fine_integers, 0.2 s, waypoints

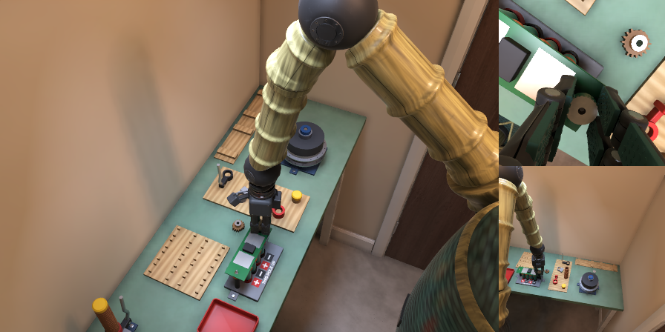R 585 -193 111, 0 0 -100, 35 -94 0, 23. Base. Camera 280 463 1195, 30 -58 -76, -89 -45 0
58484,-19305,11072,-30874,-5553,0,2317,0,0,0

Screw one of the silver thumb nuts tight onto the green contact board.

58493,-19334,11055,-30848,-5681,3,3835,4,0,-1
